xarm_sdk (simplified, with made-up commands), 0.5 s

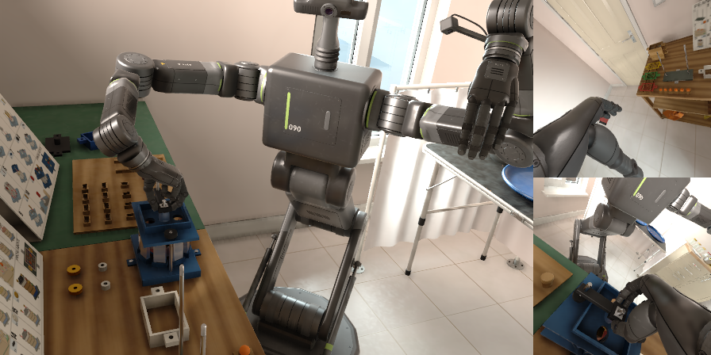R 457 -217 160, -1 -1 -100, -72 69 1, 26, tips 14 25 125, 24 66 125, 6 66 125, -10 43 56, -22 41 51. L 420 396 477, 0 0 -100, -100 0 0, 96, tips 15 12 123, 21 -106 124, 4 -106 125, -13 -107 122, -28 -104 102. Base. Camera 1345 381 816, -82 -32 -47, -40 91 8
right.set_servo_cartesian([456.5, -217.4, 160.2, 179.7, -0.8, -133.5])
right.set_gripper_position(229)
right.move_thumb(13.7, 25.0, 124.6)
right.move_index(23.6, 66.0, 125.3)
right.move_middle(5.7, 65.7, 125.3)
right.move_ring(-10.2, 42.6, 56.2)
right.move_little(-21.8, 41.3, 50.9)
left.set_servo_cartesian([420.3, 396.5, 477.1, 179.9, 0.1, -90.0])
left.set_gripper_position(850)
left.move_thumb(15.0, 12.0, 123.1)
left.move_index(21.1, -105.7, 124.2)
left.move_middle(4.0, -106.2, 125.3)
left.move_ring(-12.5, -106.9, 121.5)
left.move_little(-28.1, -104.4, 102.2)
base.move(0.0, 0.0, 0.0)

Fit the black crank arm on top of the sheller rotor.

right.set_servo_cartesian([456.6, -217.6, 156.9, 179.6, -0.8, -133.5])
right.set_gripper_position(285)
right.move_thumb(13.9, 20.9, 124.8)
right.move_index(23.8, 68.9, 125.4)
right.move_middle(5.9, 68.4, 125.6)
right.move_ring(-10.6, 42.1, 55.9)
right.move_little(-21.4, 41.3, 50.8)
left.set_servo_cartesian([420.5, 396.3, 477.1, 179.9, 0.1, -90.0])
